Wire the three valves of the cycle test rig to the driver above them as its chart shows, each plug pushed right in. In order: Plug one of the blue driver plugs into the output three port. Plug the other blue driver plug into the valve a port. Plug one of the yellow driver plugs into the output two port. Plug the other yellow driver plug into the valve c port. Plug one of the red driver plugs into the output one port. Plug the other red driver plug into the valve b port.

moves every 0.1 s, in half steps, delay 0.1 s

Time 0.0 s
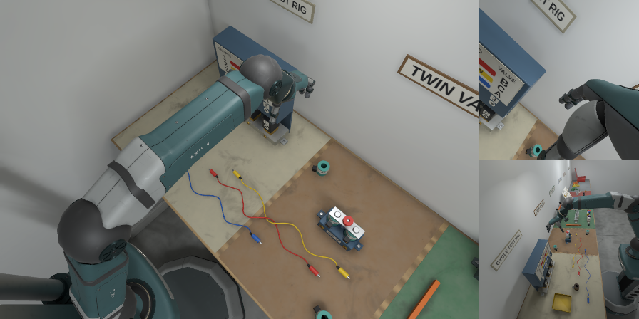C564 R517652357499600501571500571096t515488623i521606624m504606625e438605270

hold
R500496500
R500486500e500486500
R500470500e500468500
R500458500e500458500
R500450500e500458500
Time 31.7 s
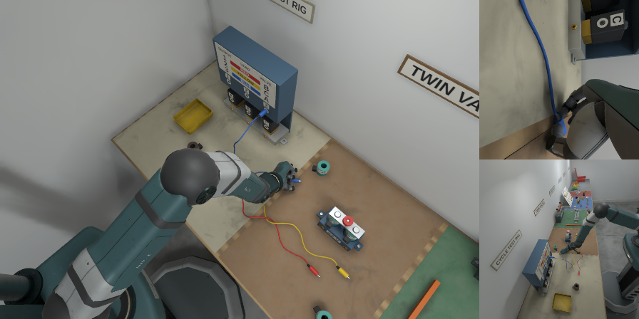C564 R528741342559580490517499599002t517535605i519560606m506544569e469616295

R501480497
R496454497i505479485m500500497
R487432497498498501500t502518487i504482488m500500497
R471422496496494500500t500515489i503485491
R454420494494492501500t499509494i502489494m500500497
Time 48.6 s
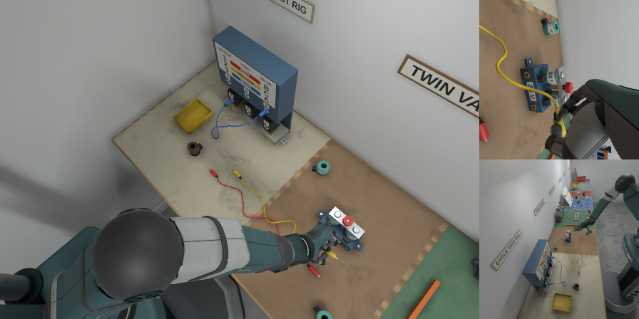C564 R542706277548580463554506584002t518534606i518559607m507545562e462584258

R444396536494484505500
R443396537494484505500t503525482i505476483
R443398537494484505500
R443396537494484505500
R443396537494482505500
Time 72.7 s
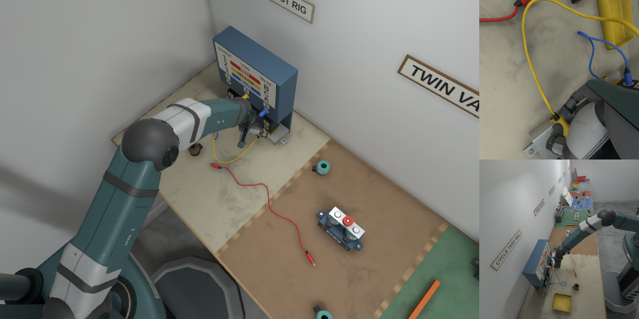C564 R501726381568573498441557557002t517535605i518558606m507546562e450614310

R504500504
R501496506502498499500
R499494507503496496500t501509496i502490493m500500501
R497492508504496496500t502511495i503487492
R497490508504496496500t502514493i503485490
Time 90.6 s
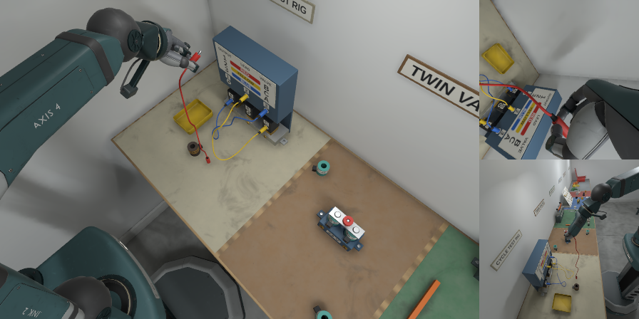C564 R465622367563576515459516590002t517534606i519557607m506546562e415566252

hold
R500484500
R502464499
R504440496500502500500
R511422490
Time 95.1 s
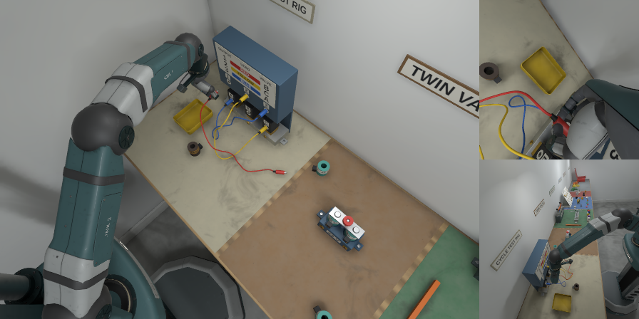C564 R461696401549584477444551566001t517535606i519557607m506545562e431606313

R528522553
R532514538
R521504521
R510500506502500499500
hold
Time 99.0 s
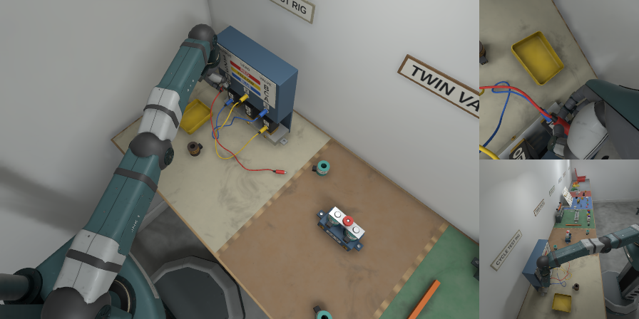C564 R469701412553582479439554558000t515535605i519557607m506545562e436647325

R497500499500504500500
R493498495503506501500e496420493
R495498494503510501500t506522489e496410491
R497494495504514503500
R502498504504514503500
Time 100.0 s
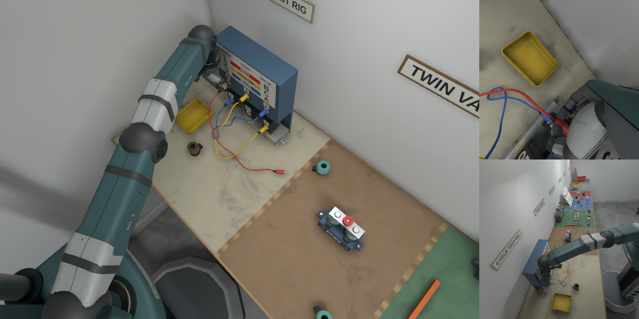C564 R468701412549584475446551566003t517534607i519556606m506546561e436636324

Rt501511495m500500501
hold
hold
hold
hold
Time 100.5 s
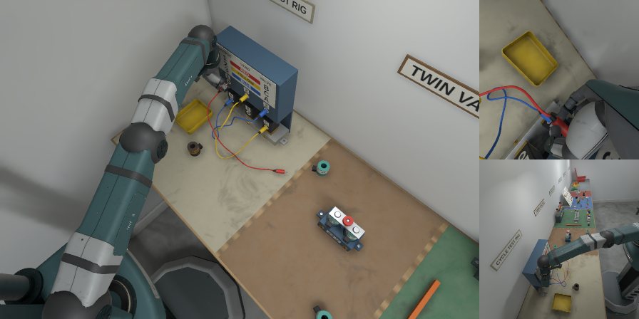C564 R468701412549584475446551566003t518533608i519556606m506546562e435636324

hold
hold
hold
Rt501512495i502488492m500499501
hold
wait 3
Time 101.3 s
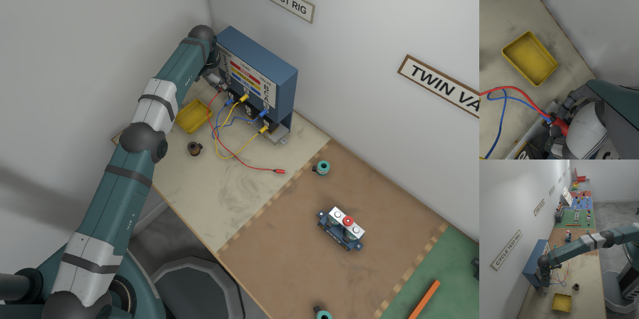C564 R468701412549584475445551566003t517533608i521556606m506545563e435636324

hold
hold
R499502503502494499500
R501504506501490497500
R503502505499492498500
R504502504t502513494i501489492
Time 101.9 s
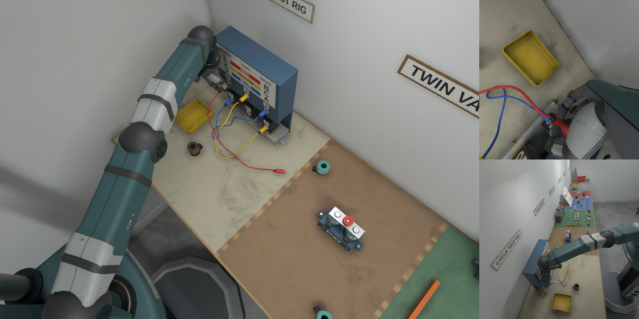C564 R468701413551583478443552564002t517533608i521556606m506545563e435639324

R506500504
R506500504502500499500
R504496504505496497500
R502494504509494496500
R501490502511494495500t501515492i503487491
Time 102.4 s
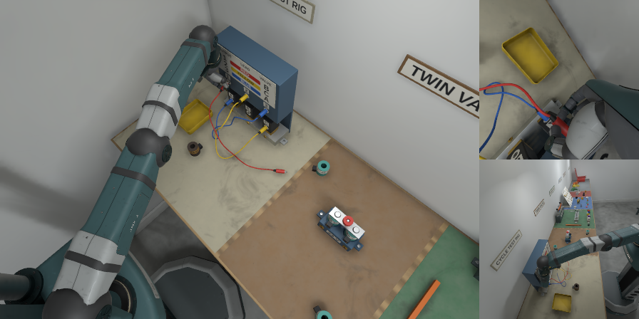C564 R470702414552583480442552563003t518533608i519556606m506545563e436641324

R501490502511494495500t502518490i504484489
R503492505513494494500t502520488i504482487
R503494505514492493500t503522487i505480484
R504494504516492492500t503524486i506478482
R507494505514494493500t503524485i506477481
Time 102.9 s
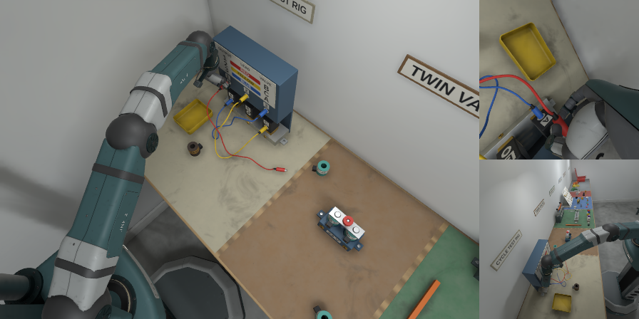C564 R470701415557582492441548565001t518535606i519557606m506545563e434624321

R509492509509496496500t502524486
R510492511t502523486
R512492510
R512492512
R513492513t502524484i505478484
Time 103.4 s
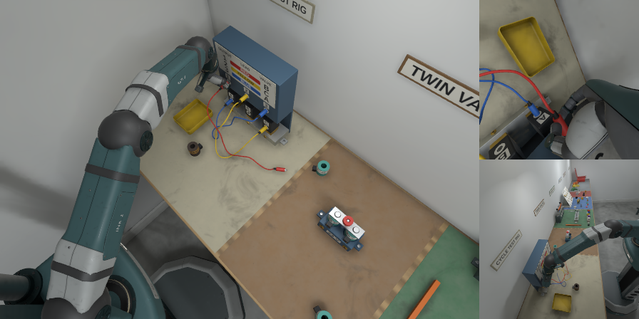C564 R470701416560580498440546565000t519535606i519557607m506545563e434620319

R515492513
hold
hold
R505494506
R502494504
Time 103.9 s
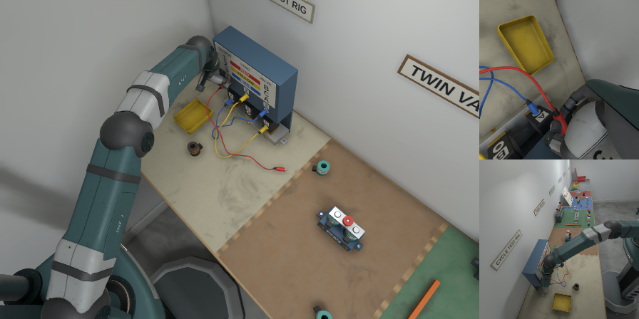C564 R471700416560580499440546565000t522537604i519558607m506545563e435621319

R499496503
R498496501
hold
hold
R504498500496490496500
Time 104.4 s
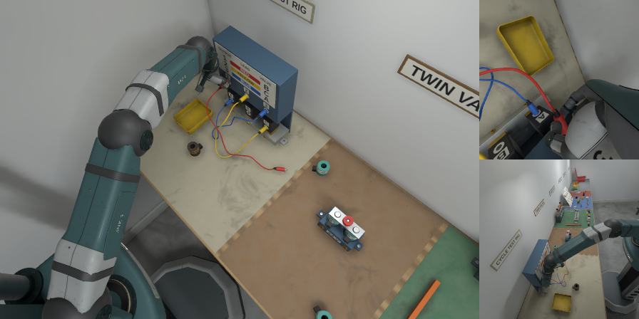C564 R471700416560580499440546566000t520537605i519558607m506545563e434619319

R506498499492480493500
R507498501495484494500
R509498505
R510498506
R512496510502500499500
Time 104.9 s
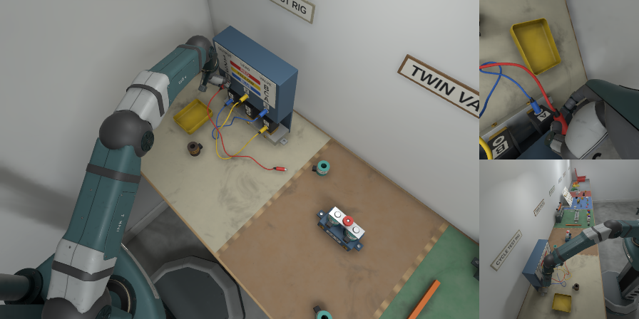C564 R471700416563578502435550557000t521537604i519558607m506545563e434620319

R512496512
R512496512
R515496513
R514498511
hold
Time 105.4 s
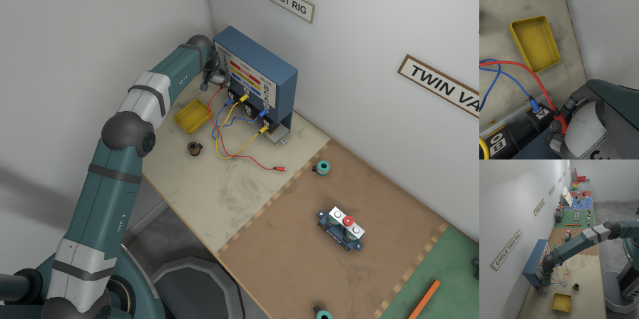C564 R472700417563578503435551557000t521537604i519558607m506545563e435622320

hold
R505498506
R501498502
R500500500
R500500500
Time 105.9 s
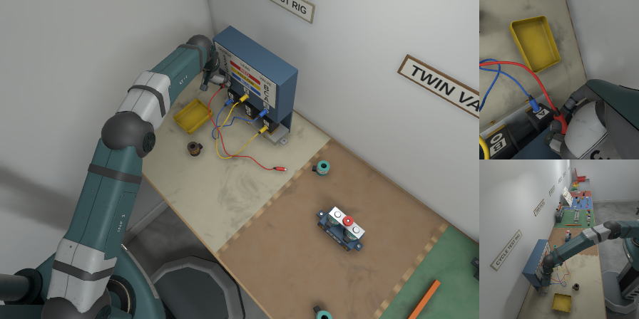C564 R472700417563578503435550557000t521537604i519558607m506545563e435621320

R500498500
hold
hold
Rt500512494i502487493
Rt500500499i500499500
Rt500498500i499501500
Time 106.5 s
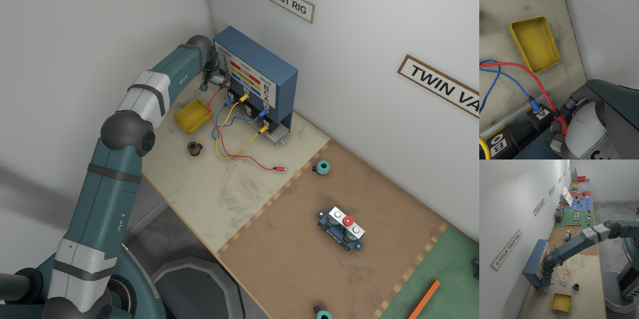C564 R472700416563578503435550558000t521537604i523558609m506545563e435620319

Rt500496502i495504499
Rt498490501i498509499m500499503
Rt497490500i498511498m500499507
Rt497492500i498507499m500498507
Rt498497501m500500506
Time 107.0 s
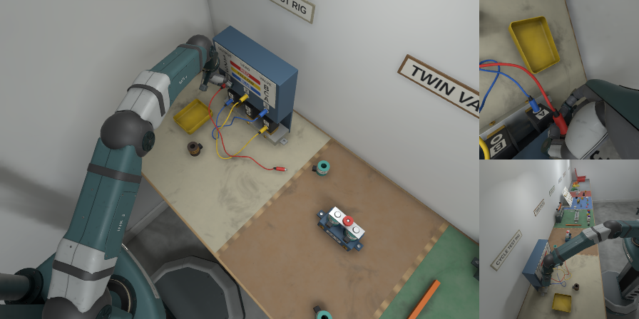C564 R472700417563578503435550558013t519528605i518567608m506544566e434621319

R494496496m500500505
R483486493i500499501
R467478483501500502500m500500503
R453474472
R439470459499500503500
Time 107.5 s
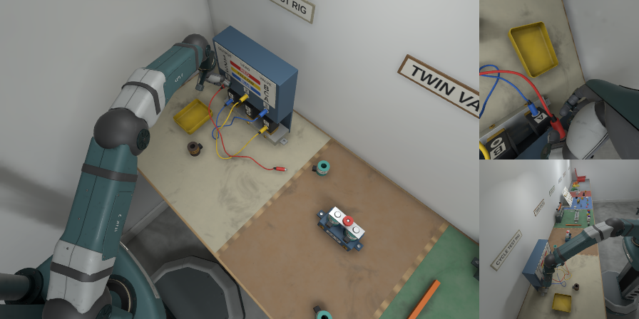C564 R468698415562578503435549558017t517524606i517569608m506543573e433615318

R427468442500500504500
R431466427502502504500
R447460415506506504500
R474456406511510504500
R500456400513516503500
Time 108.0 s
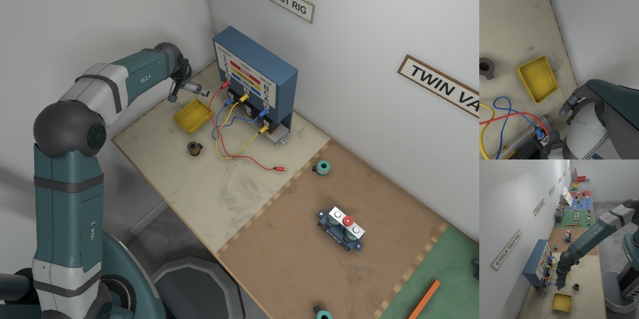C564 R452689398560580505434546560017t517524606i517569608m506543574e424592304

R527472402513522505500
R552494407515528504500
R568514417517532503500
R577528426519534502500
R585538433519534502500
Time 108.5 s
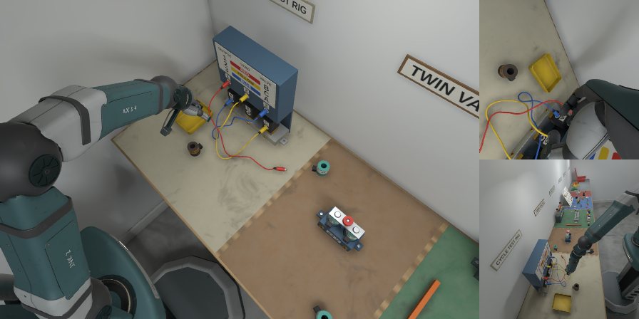C564 R462685371559581504451532581017t517524606i517569608m506543574e425576282

R588542439518534500500
R589548445518532500500
R590554451517532498500
R591560457517530498500
R590564466515528499500
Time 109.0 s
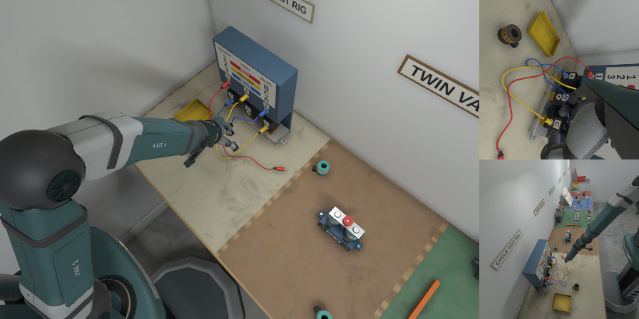C564 R484697357559581500479516596017t517524606i517569608m506543574e436580284

R589570476514524497500
R586574489513522498500
R583576497513518498500
R579576501510516497500
R566566503508512498500
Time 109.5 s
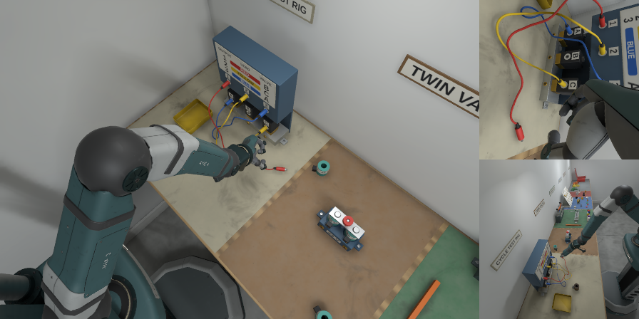C564 R505715352559581497499505600017t517524606i517569608m506543574e450592291

R549550505505508497500
R529530504504504498500
R512512501502502499500
hold
hold
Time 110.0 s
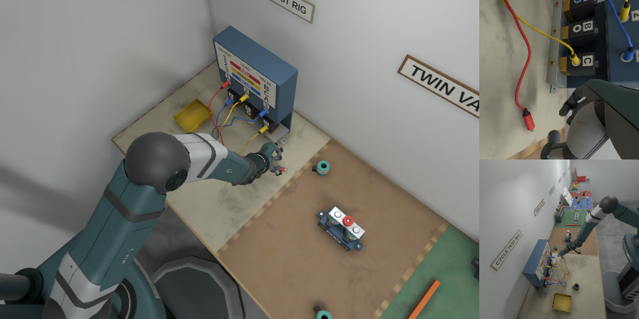C564 R516726353560580496506500600017t517524606i517569608m506543574e459603296

R500514500
R501532502
R501546502
R501552502
R500548500
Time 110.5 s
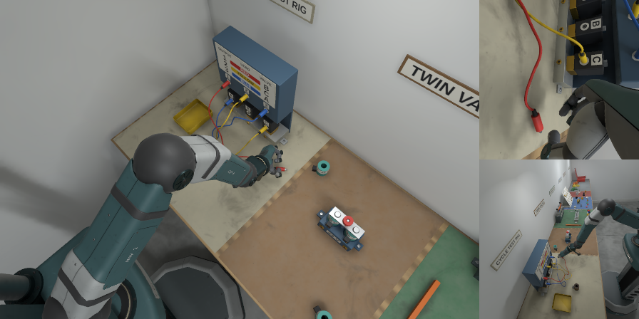C564 R516733353560580496506500600017t517524606i517569608m506543574e462610299

R498538501
R498528501
R500518500
R500510500
hold
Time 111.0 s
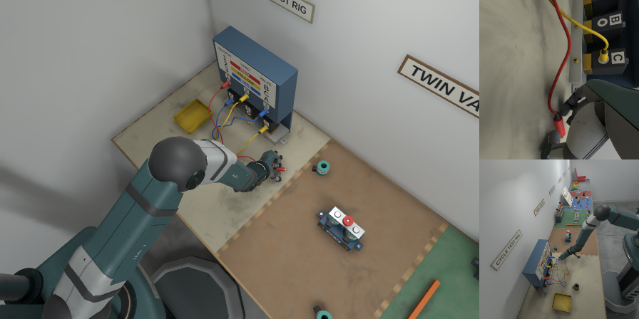C564 R516741353560580497506500600016t517525606i517569607m506543574e463615301

hold
Rt501505501i501496501
R499508498
Rt501504500i501495500
Rt501503500i501495500
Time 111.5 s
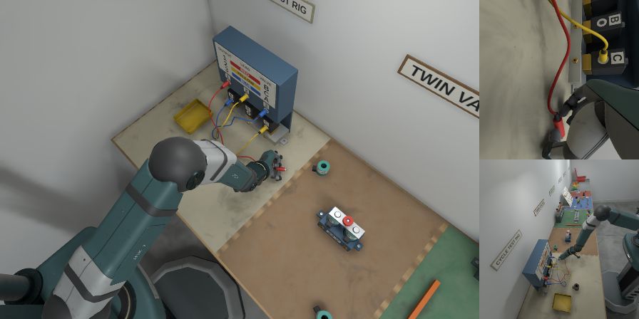C564 R516740354560580497506499600012t517528607i517567608m506543574e463615301

Ri501495500
Rt500498500
Rt500496500i501495500
Ri501494500
Rt500498500
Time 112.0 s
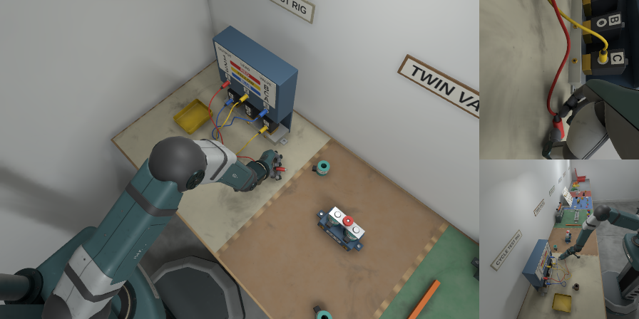C564 R516740354560580497506499600013t517526606i517565608m506543574e463615301

R499510494498500501500t501505499i501495498m500500499
Rt502516494i503486492m500500497
Rt503525488i505478486
Rt503524488i504480487m500500497
Rt504522488i504481489m500500497
Rt504522487i504480488m500500497
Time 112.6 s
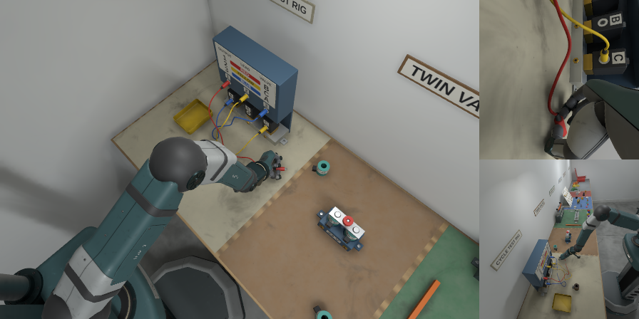C564 R516741353560580497506500600003t517533605i519559605m507543571e463616301

Rt504522486m500500497
Rm500500497
hold
R502496499i504479486m500500497
R502476499
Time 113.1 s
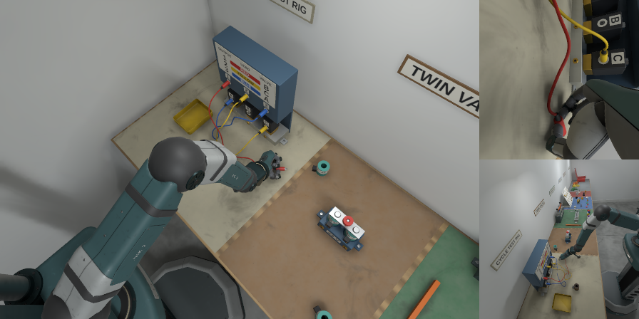C564 R516741353560580497506499600002t517535605i519559606m507543567e463615301

R498450501499498498500t504520486i504480486m500500497
R489428501497496499500t502517488i503484489
R476414505493492499500t501513491i502487492m500500497
R461408511488486499500t500509494i502491495m500501498
R449414519484480499500t500511493i501489494
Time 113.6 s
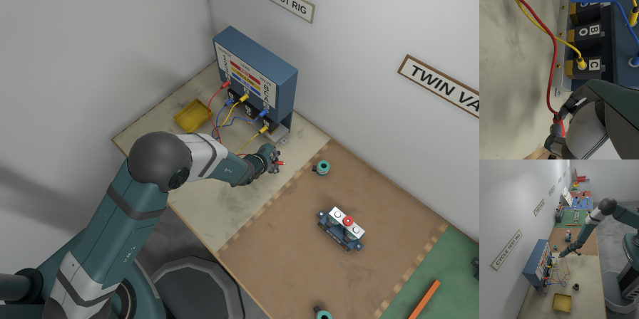C564 R512724354561579497501503600002t519534606i521558607m507543562e455599295

R439424526479474499500t501513492i500487492m500502500
R435440535478470500500t502516490i502484490
R435458541477470498500t502518488i504482488
R437474544477468498500t502520486i504481486m500500501
R440484545479468497500t502520488
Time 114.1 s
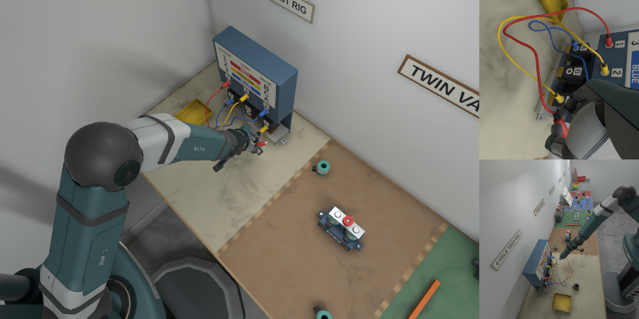C564 R498708362563578497479520596002t518535605i519558606m507545562e444589292

R440494545479468499500t502517490i504484489
R439504548479468499500t501512493i502487491m500500499
R443518551480468496500t501508496i502490494m500501498
R447536555480468496500i502491494m500500499
R457556557481470498500t501509495i500489494
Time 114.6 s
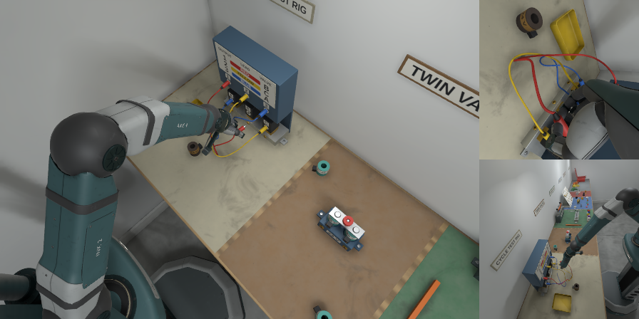C564 R482707374565576501453539579001t518536605i520558607m507546562e438591298

R471572559484476499500t502515493i502485492m500499501
R493568559490482498500t502517491i503482490
R518550558495490498500t502520489i504481488
R529532550496496497500t503523486i505478485
R533518540499498498500t504525484i505476483
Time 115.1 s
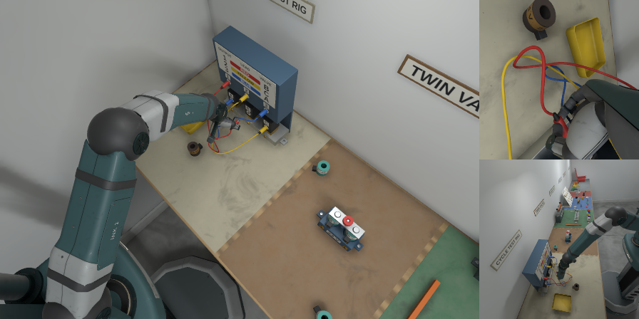C564 R478723390566575504440550562001t517535605i519558607m507545562e439608312

R524508526
R512502512t504522487i505479486
Rt503518489i503482488m500501499
Rt503515492i503485491m500501498
Rt502512494i502487493m500501499
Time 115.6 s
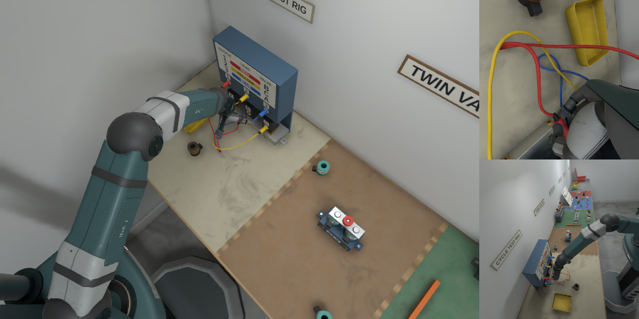C564 R483726396567574504440550562001t517536605i519557608m507545561e441615315

Ri502487493m500500501
hold
hold
hold
hold
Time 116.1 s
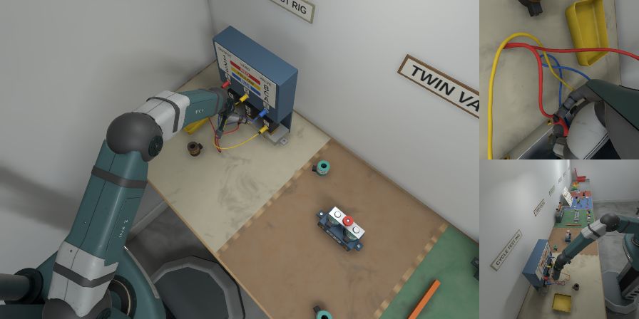C564 R483726396567574505440550562001t516535606i519557608m507546562e441615315

hold
R504498504502510504500
R508496507502518508500
R508498507501514506500
R507500505
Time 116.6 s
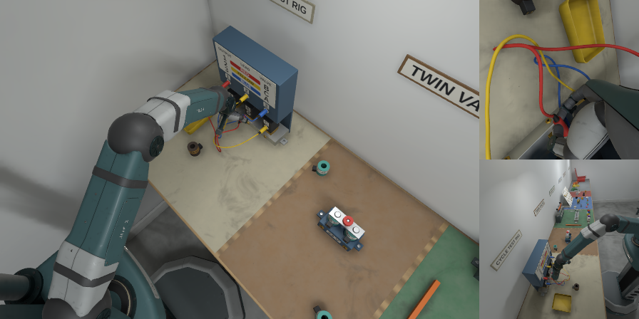C564 R484725397565576501442548566001t516535606i519557608m507546562e441616315

R506500504
R506498504
R506496504504498498500
R504496503504498496500
R504494503506496495500t504515492i503485490
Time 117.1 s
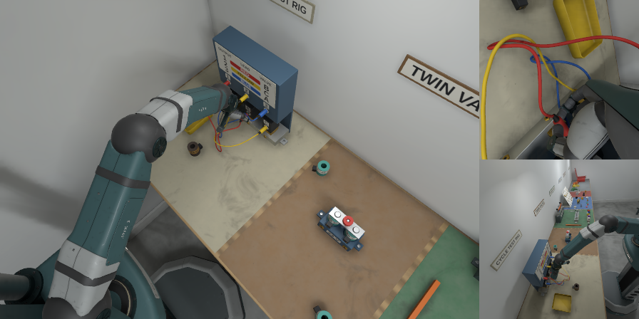C564 R485725398564576500443548567001t516535606i519557608m507546562e442617315

R504494504506496495500t504518490i503482488
R504494504506496495500t504520488i504480486
R505494506508496494500t505523486i505478484
R507496505508496494500t505525484i505476481
R509494509508496494500t505526483i505475480
